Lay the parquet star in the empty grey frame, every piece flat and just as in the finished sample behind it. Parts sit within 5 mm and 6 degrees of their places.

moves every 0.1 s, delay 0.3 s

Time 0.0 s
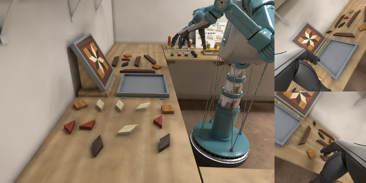C528 R580579581500600500406500534096t515488623i521606624m504606625e626531642 L570556479500600500594500466096t515512623i521394624m504394625e639547431

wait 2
L498501502
L496502506502501500500
L493503510503501500500
L491504514503501500500e489503503
L489505517504502500500e486503505
L487506521505502500500e485503505
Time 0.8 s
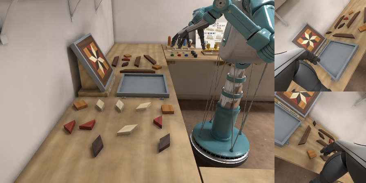C528 R580579581500600500406500534096t515488623i521606624m504606625e626531642 L569557480500600502594500465096t515512623i521394624m504394625e638547431

L485507523505502500500e483501505
L485508526505503500500e481500505
L484510529505503500500e479500506
L484511530504503500500e478499507
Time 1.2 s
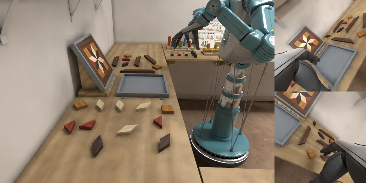C528 R580579581500600500406500534096t515488623i521606624m504606625e625531642 L564559488501600508593502463096t515512623i521394624m504394625e632548432

L485512530503503499500e478497507
L486514529503502499500e478495506
L486516528502502500500e479494505
L487517526501502500500e479493505
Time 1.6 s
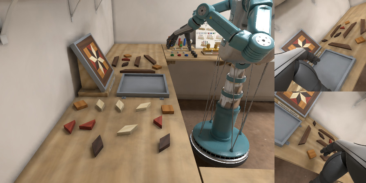C528 R580579581500600500406500534096t515488623i521606624m504606625e625531642 L557564501502599513591503459096t515512623i521394624m504394625e623547434

L488518523500502500500e480490505
L489520519e482489504
L489521515499501501500e483488503
L490522510497501501500e484487502
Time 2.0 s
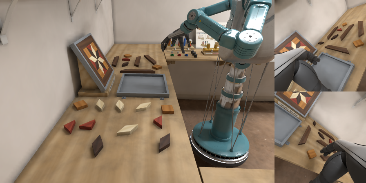C528 R580579581500600500406500534096t515488623i521606624m504606625e625531642 L552571512504599515590503456096t515512623i521394624m504394625e614545437

L490521506497501501500e486487502
L491521501497500501500e488487501
L492521498496499501500e490487500
L492519494496499501500e491487500
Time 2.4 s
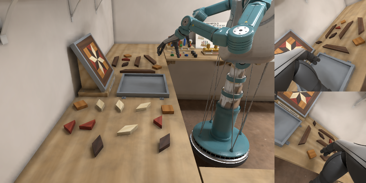C528 R580579581500600500406500534096t515488623i521606624m504606625e625531642 L547580518503599511589502455096t515512623i521394624m504394625e606540439

L493517492496500501500e493488500
L494516491496500501500e495490499
L495514491497499501500e495491499
L495512491498499501500e496492499
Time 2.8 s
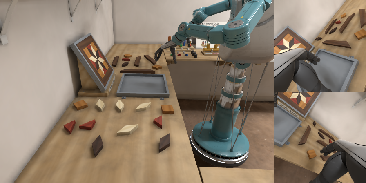C528 R580579581500600500406500534096t515488623i521606624m504606625e625531642 L543588516502600506590501455096t515512623i521394624m504394625e601534439

L496508492498499501500e498494499
L497506494e499497500
L499504496499500500500e499498500
L500502498
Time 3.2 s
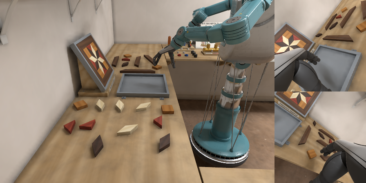C528 R580579581500600500406500534096t515488623i521606624m504606625e625531642 L541594512500600502590500456096t515512623i521394624m504394625e599531439

hold
hold
hold
R500501501
R499505506499498498500
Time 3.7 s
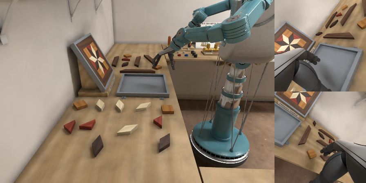C528 R580579581500600500406500534096t515488623i521606624m504606625e626531642 L541595511500600500590500456096t515512623i521394624m504394625e599529439

R497512515497495496500e515510516
R495518526496492496500e526517525
R495522537495489497500e536519531
R497525547496488498500e543517535
R499525555498487501500e549514534
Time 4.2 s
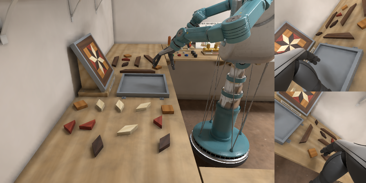C528 R579582585504600497404504529096t515488623i521606624m504606625e628533645 L541595511500600500590500456096t515512623i521394624m504394625e599529439

R502523560500488503500e550510531
R504518559503489505500e547505526
R506514550504491505500e539501520
R505508537504494504500e527499513
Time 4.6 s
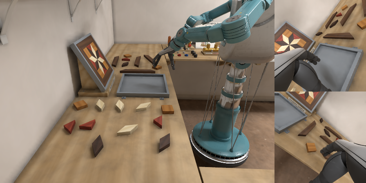C528 R578592605506600494401507511096t515488623i521606624m504606625e646540659 L541595511500600500590500456096t515512623i521394624m504394625e599529439

R503504520503497502500
R501502507
hold
R500500500500500500500
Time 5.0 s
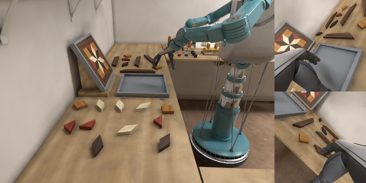C528 R580597625500600500400500500096t515488623i521606624m504606625e662541668 L541595511500600500590500456096t515512623i521394624m504394625e599529439

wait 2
R500499499
Re500504502 L500499500e499502499
R500499500e499507503 Le498505498
Re499509504 Le498507497
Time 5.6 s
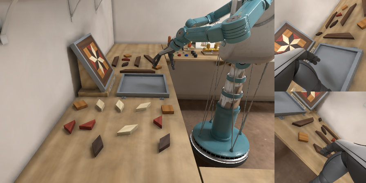C528 R580598625500600500400500500096t515488623i521606624m504606625e663541669 L541595511500600500590500456096t515512623i521394624m504394625e599529439

Re498509505 Le498508497
Re497511505 Le498510497
Re497512505 Le498511497
Re496512505 L499499500e498511497
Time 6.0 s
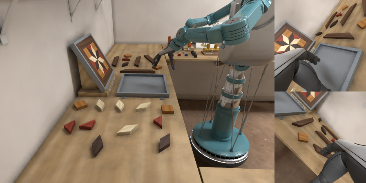C528 R580597625500600500400500500096t515488623i521606624m504606625e663543670 L541595511500600500590500456096t515512623i521394624m504394625e598531438

Re496512506 Le497511497
Re495514506 Le497512497
Re495515505 Le498513497
Re495514505 Le498513497
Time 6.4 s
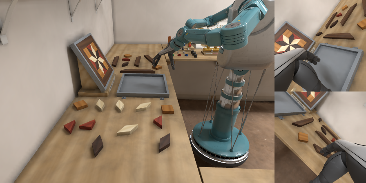C528 R580597625500600500400500500096t515488623i521606624m504606625e662548672 L540595511500600500590500457096t515512623i521394624m504394625e598536437

Re495511505 Le498511498
Re495510504 L500500500e498510498
R500500500e496509503 L500501500e498508499
Re497508502 Le498507499
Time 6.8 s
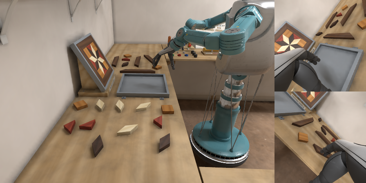C528 R580597625500600500400500500096t515488623i521606624m504606625e660554674 L540595511500600500590500456096t515512623i521394624m504394625e597541435

R500501500
L500501500
hold
hold
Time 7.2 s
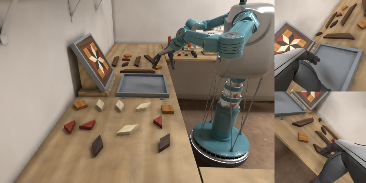C528 R580597625500600500400500500096t515488623i521606624m504606625e658558675 L540595511500600500590500456096t515512623i521394624m504394625e596545435

L500501500
hold
hold
B503502502
B511506508
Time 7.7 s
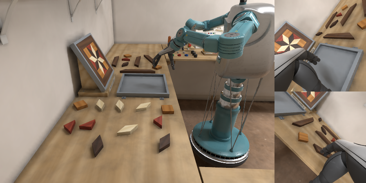C528 R580597625500600500400500500096t515488623i521606624m504606625e658558675 L540595511500600500590500456096t515512623i521394624m504394625e596545435

B522512516
B532518523
B540524529
B547528534
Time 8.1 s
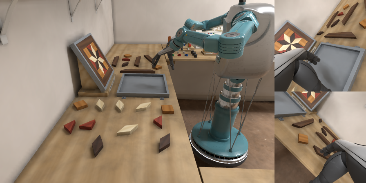C528 R576597623500600500400500498096t515488623i521606624m504606625e654558675 L538595508500600500591500458096t515512623i521394624m504394625e595545433

B551530537
B553531539
B554532539
B552531537
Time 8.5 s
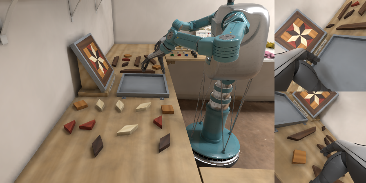C528 R547597609500600500401500489096t515488623i521606624m504606625e624558669 L521595491500600500594500467096t515512623i521394624m504394625e586545423

B547528534
B541524530
B533519525
B524514518
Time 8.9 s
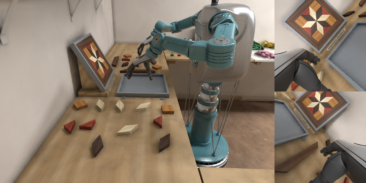C528 R514598587500600500403500477096t515488623i521606624m504606625e583558656 L501595467500600500598500478096t515512623i521394624m504394625e574545407

B513508510
hold
hold
hold
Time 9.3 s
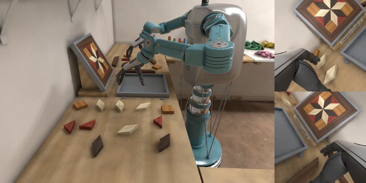C528 R496598573500600500405500470096t515488623i521606624m504606625e557558645 L492595452500600501599500485096t515512623i521394624m504394625e568545396

hold
hold
hold
hold
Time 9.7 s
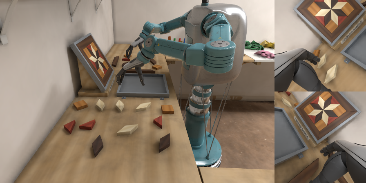C528 R496598573500600500405500470096t515488623i521606624m504606625e555558644 L492595452500600500599500485096t515512623i521394624m504394625e567545395

R503502508t500504501i500496501m500496500
R507505518t500510501i500490501m500490500
R513507530t500510501i500488501m500488500
R516509539t500512500i500488500m500488500
R519512546t500512500i500489500m500488500
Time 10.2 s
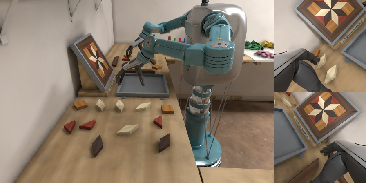C528 R496598574500600500405500470096t515489623i521604625m504605625e556558645 L492595452500600500599500485096t515512623i521394624m504394625e567545395

R520513550t500512500i500489500m500488500
R521513551t500504500i500499500m500499500
R521512552t500512500i500493500m500497500
R521513552t500503500i500496500m500496500
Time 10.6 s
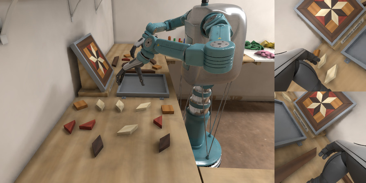C528 R503602590500600500405500470071t515504624i521589626m504590625e572552655 L492595452500600500599500485096t515512623i521394624m504394625e567545395

R521513551t500503500m500495500
R521513551t500503500i500497500m500498500
R521513551t500499500i500500499m500498500
R521510551t500499500i500501500m500499500
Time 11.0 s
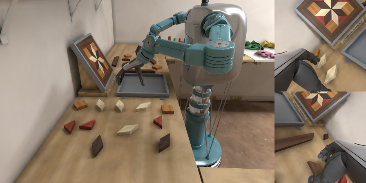C528 R512607612500600500405500470053t515514625i521581626m504584625e591538661 L492595452500600500599500485096t515512623i521394624m504394625e567545395

R521507550e516480497
R518503545
R513502536
R509512524
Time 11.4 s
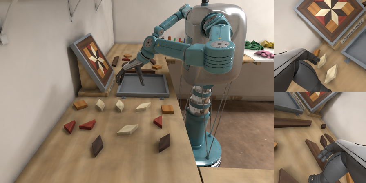C528 R521612633500600500405500470051t515514625i521580625m504581625e601526662 L492595452500600500599500485096t515512623i521394624m504394625e567545395

R506521515
R503517507
R501507502
hold
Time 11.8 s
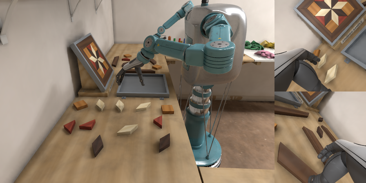C528 R527615649500600500404500470052t515513625i521581626m504581625e605522661 L492595452500600500599500485096t515512623i521394624m504394625e567545395

hold
R501507500
R502514500
R501514499
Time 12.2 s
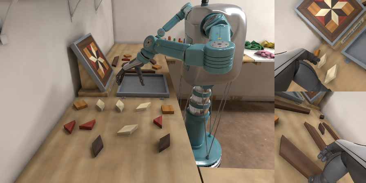C528 R528619651500600500405500470052t515513625i521581626m504581625e604525661 L492595452500600500599500485096t515512623i521394624m504394625e567545395

R500510500
R501506500
R500502500
hold
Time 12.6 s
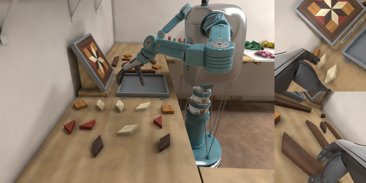C528 R528624650500600500405500470052t515513625i521581626m504581625e603527662 L492595452500600500599500485096t515512623i521394624m504394625e567545395

Rt500503500i500497500m500497500
Rt500508500i500492500m500491500
Ri500491500
Rt500506499i500496499m500498499
Rt501512498i500493499m500497499
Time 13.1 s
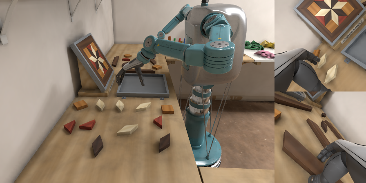C528 R529625651500600500405500470051t515514625i521580626m504580625e603528662 L492595452500600500599500485096t515512623i521394624m504394625e567545395

Rt501519495i500489497m500495498
R500499500t501518496i500488498
R500495500t501518496i499487497m500493499
R500489499
